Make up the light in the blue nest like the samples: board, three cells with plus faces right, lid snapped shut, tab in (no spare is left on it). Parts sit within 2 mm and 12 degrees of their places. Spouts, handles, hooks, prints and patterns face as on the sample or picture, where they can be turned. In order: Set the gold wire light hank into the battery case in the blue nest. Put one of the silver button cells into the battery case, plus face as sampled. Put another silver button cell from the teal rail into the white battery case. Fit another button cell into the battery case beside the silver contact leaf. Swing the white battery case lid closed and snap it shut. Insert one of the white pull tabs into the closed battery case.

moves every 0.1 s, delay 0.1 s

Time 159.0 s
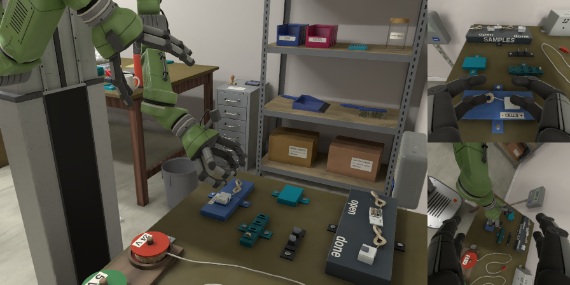C522 R472535424551576539584445497126t518426647i518574647m482574647r482426647e389530436 L513592428572558461452500412038t518527630i518473631m482473631r482527631e455521520

Lt500506506i500494506m500495506r500505505
Lt500518514i500480514m500480514r500520514
Lt500535516i500464516m500464516r500536516
Lt500535511i500461510m500461510r500539510
Lt500528503
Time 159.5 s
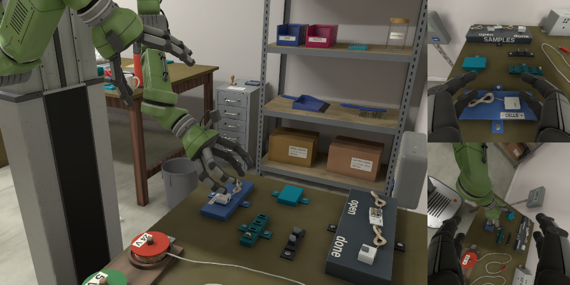C522 R472535424551576539584446497126t518426647i518574647m482574647r482426647e389530436 L513592428572558461452500412091t518553647i518446646m482446647r482554647e455521520

Lt500515499i500487499m500487499r500513499
hold
hold
L506500492500500499500t500497500i500502500m500502500r500497500
L513500484499500498500t500490500i500508500m500508500r500491500
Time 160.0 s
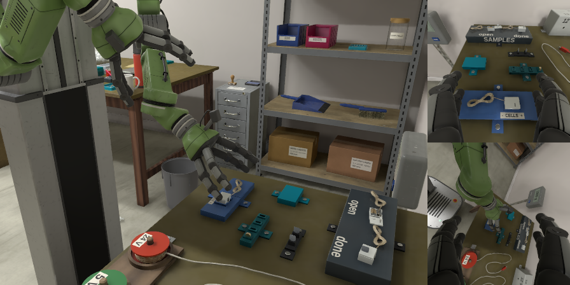C522 R472535424551576539584446497126t518426647i518574647m482574647r482426647e389530436 L514592428572557461452500412126t518574647i518427647m482426647r482574647e455521520

L516499478499500498500t500488500i500512500m500511500r500488500
L517500477499500498500t500490499i500511499m500510499r500489499
L517500476499500498500t500493499i500511499m500510499r500489499
L518500477499500498500t500494500i500511500m500511500r500489500
L518500477499500498500t500495500i500512500m500512500r500488500
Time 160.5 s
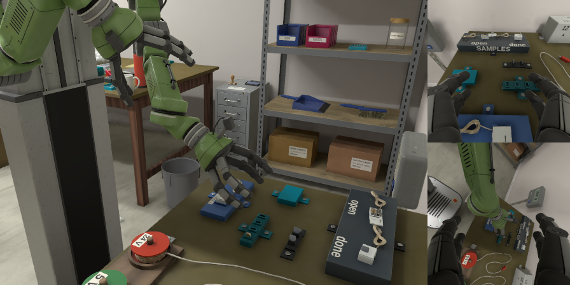C522 R472535423551576539584446497126t518426647i518574647m482574647r482426647e389530436 L523592416574554460453500412100t518559646i518443646m482442647r482557646e457525509

L517500477499500498500t500494500i500513500m500512500r500487500
L517500477498500498500t500493500i500512500m500512500r500488500
L517499477498500498500t500492500i500512500m500512500r500488500
L517500477499500498500t500492500i500512500m500512500r500488500
L517500477499500498500t500491500i500512500m500512500r500488500
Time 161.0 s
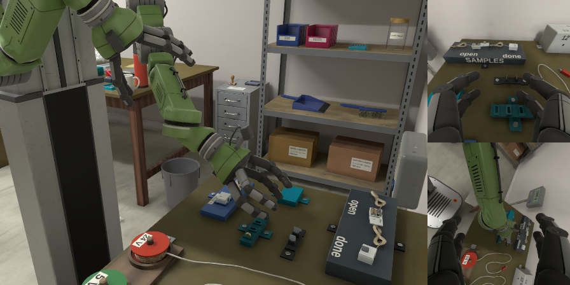C522 R472535423551576539584446497126t518426647i518574647m482574647r482426647e389530436 L532592403577550459453500412072t518548647i518461646m482459647r482539646e461528496

L516500479499500498500t500491500i500512500m500512500r500488500
L514499482499501498500t500490500i500512500m500512500r500488500
L508499489t500488500i500512500m500512500r500489500
Lt500488500i500505500m500505500r500495500
Lt500488500i500505500m500505500r500496500
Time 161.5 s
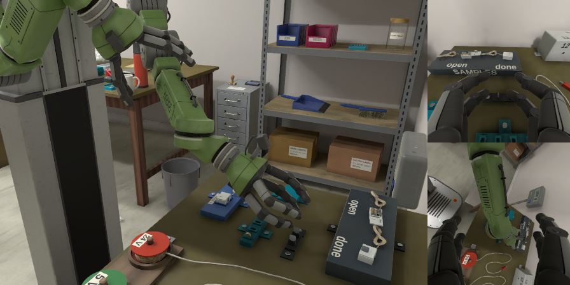C522 R473535423551576539584446496126t518426647i518574647m482574647r482426647e389530436 L539593394578547458452501412039t518533647i518478647m482477647r482522647e466529485

Lt500488500m500504500
L500499501t500498499i500507498m500507498r500493498
Lt500499500i500501500m500502500r500499500
L501501500t500495500i500504500m500505500r500496500
L502504499t500489501i500503501r500497501
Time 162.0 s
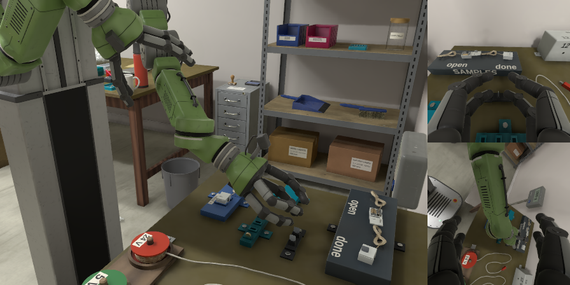C522 R472535423551576539584446497126t518426647i518574647m482574647r482426647e389530436 L539593394578547458452500412024t518523646i518483646m482482646r482518646e466529485

L504505498t500490500m500504500
L505505498t500495500i500504500m500504500r500496500
L504507499t500497499i500505499m500505499r500495499
L501509500t500495498i500509497m500509497r500491497
L500508501t500499500i500501500m500501500r500499500
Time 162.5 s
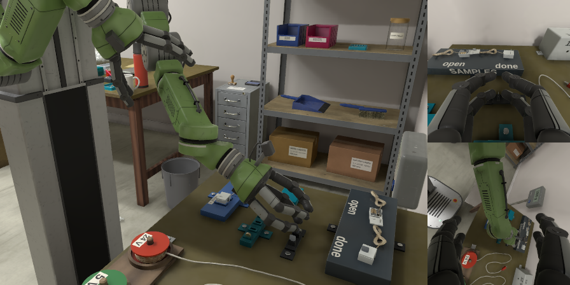C522 R472535423551576539584446496126t518426647i518574647m482574647r482426647e389530436 L541596393578547458452501412008t518512646i518488646m482488646r482512646e467530483

L499506501t500501501i500498501m500498501
L499503501
hold
hold
hold
hold
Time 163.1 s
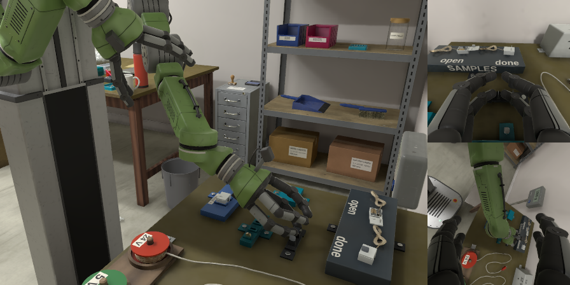C522 R472535423551576539584446497126t518426647i518574647m482574647r482426647e389530436 L541599393578547458452500412008t518512647i518488647m482488646r482512646e468532482

hold
L500499501
hold
hold
hold
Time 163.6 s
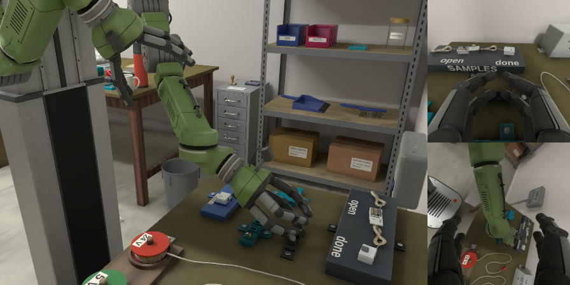C522 R472535423551576539584446497126t518426647i518574647m482574647r482426647e389530436 L541599393578547458452500412008t518512647i518488647m482488646r482512646e468531482

Lt500494500i500505500m500505500r500496500
hold
L500499501t500494500i500505500m500505500r500496500
Lt500497500i500505500m500505500r500496500
Lt500498499i500502499m500501500r500499500
Lt500495498i500506497m500506498r500495498
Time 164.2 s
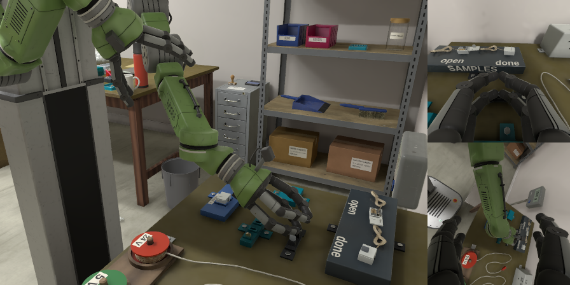C522 R472535423551576539584446496126t518426647i518574647m482574647r482426647e389530436 L541599393578547458452500412000t518506647i518492647m482493647r482508647e468531482

L499495501t500496498m500504497r500496498
L499488501t500495498i500506498m500505498r500495498
L496484503i500506498m500505498
L490484509
L480487518m500505498
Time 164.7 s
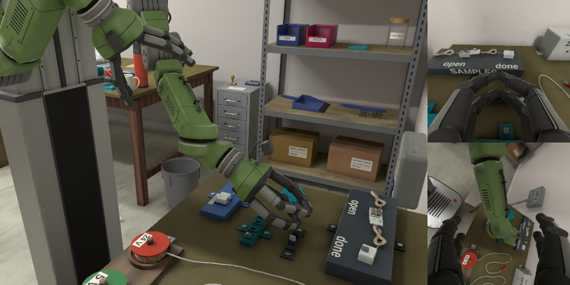C522 R473535423551576539584446496126t518426647i518574647m482574647r482426647e389530436 L541595394578547458452500412000t518505647i518493647m482494646r482507646e467530484

L467493528t500496498
L459498535i500505498
L457500537
L458500536t500497498
L460500535
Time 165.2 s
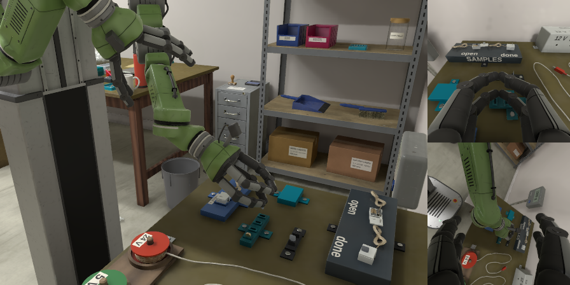C522 R472535424551576539584445497126t518426647i518574647m482574647r482426647e389530436 L524591408577547458452500412000t518505647i518493647m482494646r482507646e459529502

L466501529
L476501520
L486500510
hold
Li500504498
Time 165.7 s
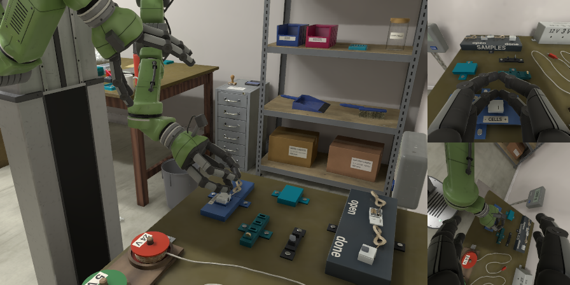C522 R472535424551576539584446497126t518426647i518574647m482574647r482426647e389530436 L509591421578547458452500412000t518505646i518493647m482494646r482507646e457527516

L500500500
hold
L497501502500499501500
L492503505501499503500t500497498
L491504506501500503500
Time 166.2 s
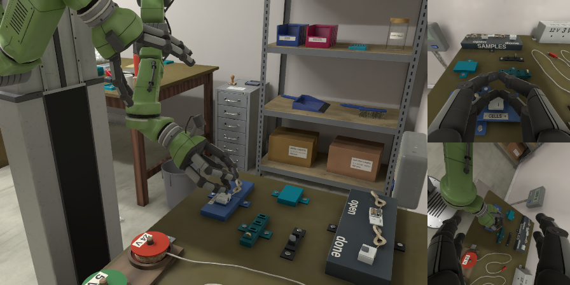C522 R472535424551576539584446497126t518426647i518574647m482574647r482426647e389530436 L508592422577548459453500412000t518505646i518493646m482494646r482507646e457527516

L494503504
L497502502t500497499
L498502501
L499503500
L500503500
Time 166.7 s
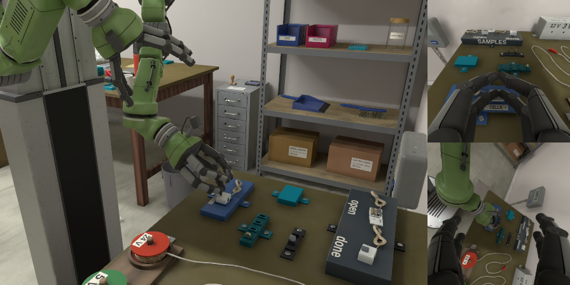C522 R472535424551576539584446497126t518426647i518574647m482574647r482426647e389530436 L505593423576550459453500412000t518506646i518493646m482494646r482507646e457526517

L500502500
hold
Lt500498498i500503498
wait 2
L500501500
L500503500t500497499i500503499
L500503501
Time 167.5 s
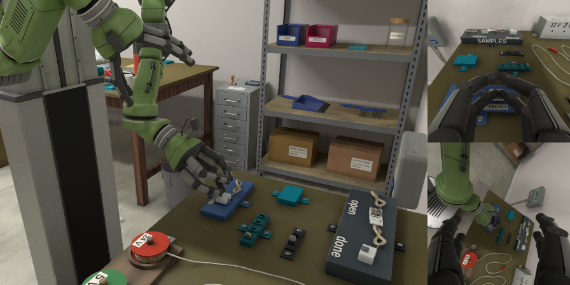C522 R472535424551576539584446497126t518426647i518574647m482574647r482426647e389530436 L505594423576550459453500412000t518506645i518493646m482494646r482507646e457527517

L500503501
hold
hold
hold
hold
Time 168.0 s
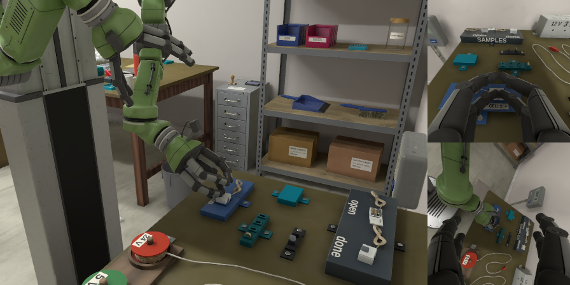C522 R472535424551576539584445497126t518426647i518574647m482574647r482426647e389530436 L505595423576550459453500412000t518506646i518493646m482494646r482507646e457527516

hold
hold
Lt500499499i500502499m500504498r500496498
Lt500502500i500499500m500500499r500499499
Lt500506501i500495501m500497500r500502500
Lt500506501i500495501m500496500r500503500
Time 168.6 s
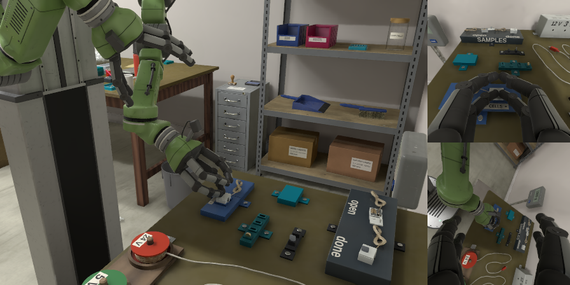C522 R472535424551576539584446497126t518426647i518574647m482574647r482426647e389530436 L505595423576550459453500412000t518507646i518492646m482493646r482508646e457527516

L500497500501500498500m500496501
L499493500501500495500t500501500
L498490500502500491500m500499500
L499490499505501486500i500501500
L501493501507501484500t500499500
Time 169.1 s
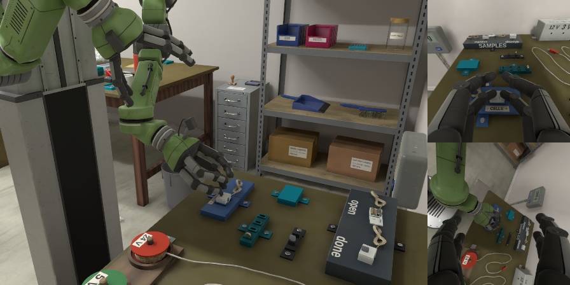C522 R472535424551576539584446497126t518426647i518574647m482574647r482426647e389530436 L505592423581543460453507412009t518512646i518488647m482489647r482510646e457528516

L502497505507502484500
L502500507506501488500t500499500i500501500
L501503505
L500504501
L500505501
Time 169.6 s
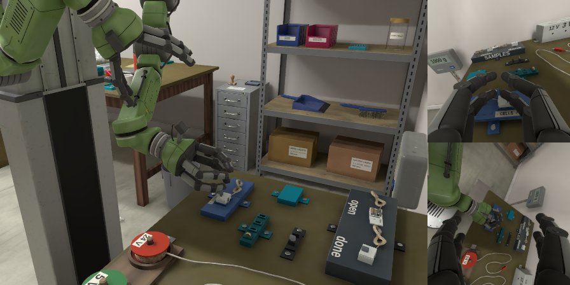C522 R472535424551576539584446497126t518426647i518574647m482574647r482426647e389530436 L506591425587530462454524414006t518511646i518489647m482490646r482510646e457530513

L500504500
L500504500
L500503500
L500502501r500501501
hold
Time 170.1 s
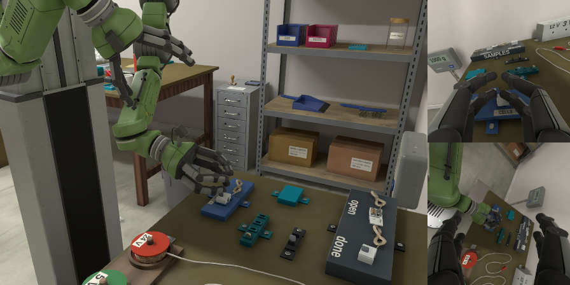C522 R472535424551576539584445497126t518426647i518574647m482574647r482426647e389530436 L506593425587530462454524414006t518511646i518489647m482490646r482509646e457531512

hold
Lr500502501
Lr500503501
L500498501t500505500i500495500m500494500r500509501
L500491501t500511500i500489500m500489500r500517501
L500485501500500502500t500515500i500484500m500484500r500523500
L499484504499500505500t500517500i500482500m500482500r500519499
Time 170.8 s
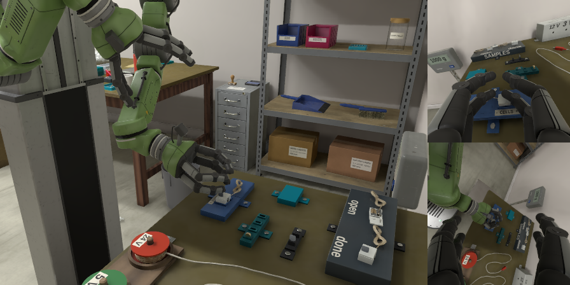C522 R472535424551576539584445497126t518426647i518574647m482574647r482426647e389530436 L506592425587530462454524414014t518516646i518485647m482485646r482516647e457530513

L498485507498499509500t500517500i500481500m500481500r500516499
L498483510497498513500t500512500i500487500r500509500
L497480510497498515500r500504500
L497480510497499515500m500497500e498485523
L497481509497499514500e497493524
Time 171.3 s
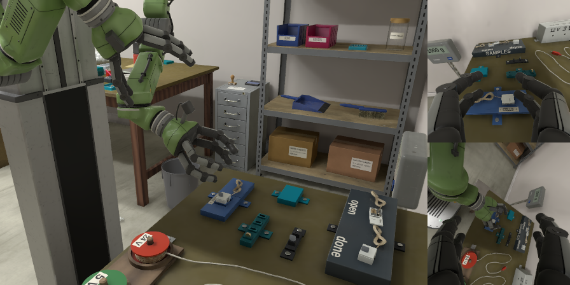C522 R472535424551576539584445497126t518426647i518574647m482574647r482426647e389530436 L505583429581545462452512413058t518537647i518463647m482463646r482538647e458522522

L498484508497499512500
L498489506498499508500
hold
L500499501500499501500
hold
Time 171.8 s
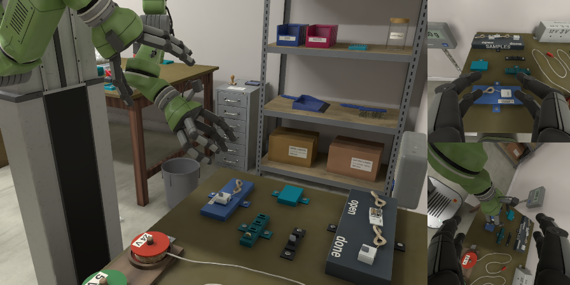C522 R472535424551576539584446497126t518426647i518574647m482574647r482426647e389530436 L504576432572557461452500412060t518538647i518462647m482462646r482538646e456522531

hold
hold
hold
L500500499
hold
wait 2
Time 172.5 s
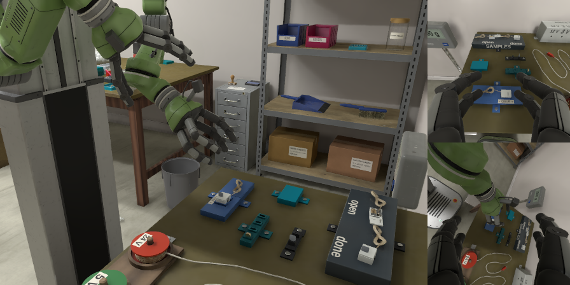C522 R472535424551576539584446497126t518426647i518574647m482574647r482426647e389530436 L504577432572558461453500412060t518538647i518462647m482462646r482538646e456522531

hold
hold
hold
hold
hold
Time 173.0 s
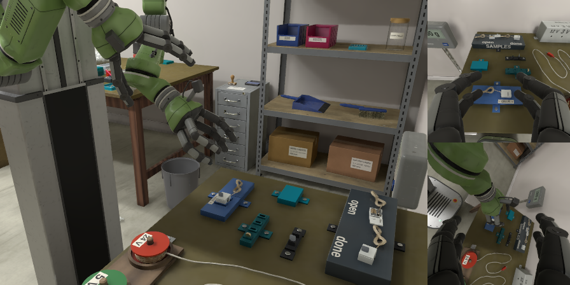C522 R472535424551576539584446497126t518426647i518574647m482574647r482426647e389530436 L504577432572558461453500412060t518538647i518462647m482462646r482538646e456522531

hold
hold
hold
hold
hold
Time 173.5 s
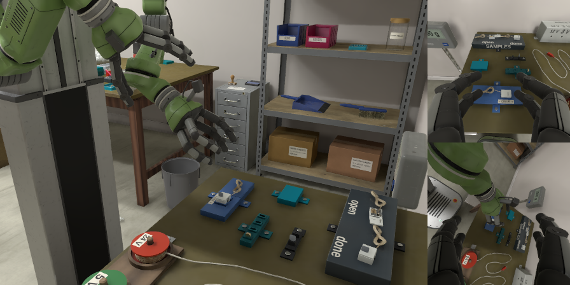C522 R472535424551576539584446497126t518426647i518574647m482574647r482426647e389530436 L504577432572558461453500412060t518538647i518462647m482462646r482538646e456522531

done
